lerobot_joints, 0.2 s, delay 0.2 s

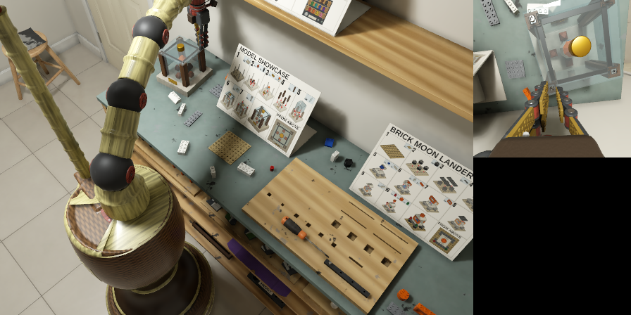R joints -37 51 10 43 0 75 -148, 681 484 189, 0 1 -100, -7 100 1, 15. Torso joints 212. Base. Camera -65 -753 1298, 35 47 -81, 79 -61 -1
{"j1.pos": -36.5, "j2.pos": 51.4, "j3.pos": 9.6, "j4.pos": 43.5, "j5.pos": 0.2, "j6.pos": 74.9, "j7.pos": -147.8, "grip.pos": 11, "t1.pos": 212.1, "forward.pos": 0.0, "left.pos": 0.0, "turn_left.pos": 0.0}

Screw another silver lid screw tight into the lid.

{"j1.pos": -36.7, "j2.pos": 52.3, "j3.pos": 9.1, "j4.pos": 42.7, "j5.pos": 0.0, "j6.pos": 75.5, "j7.pos": -166.3, "grip.pos": 0, "t1.pos": 212.1, "forward.pos": 0.0, "left.pos": 0.0, "turn_left.pos": 0.0}
